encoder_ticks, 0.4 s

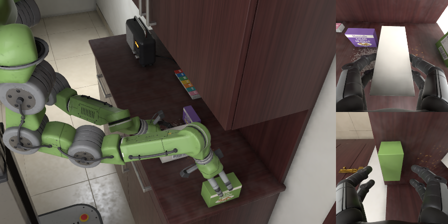R joints 23 -14 74 47 159 101 35, 577 -366 993, 42 1 -91, -2 100 0, 87, tips 18 -52 147, 18 51 147, -18 51 147, -18 -51 147. L joints -54 -15 56 56 114 79 -53, 517 -128 969, 79 0 -62, 0 -100 0, 64, tips 18 41 146, 18 -39 147, -18 -39 146, -18 41 146. Torso joints 801. Camera 132 -980 1942, 29 69 -67, 93 -37 3
2315,1884,2888,2584,3858,3192,2451,87,18,-52,147,18,51,147,-18,51,147,-18,-51,147,1436,1876,2689,2684,3343,2952,1450,64,18,41,146,18,-39,147,-18,-39,146,-18,41,146,801

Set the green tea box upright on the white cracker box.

2315,1884,2888,2584,3858,3192,2451,87,18,-52,147,18,52,147,-18,52,147,-18,-52,147,1424,1849,2731,2710,3331,3001,1411,92,18,55,146,18,-54,147,-18,-54,146,-18,54,146,801
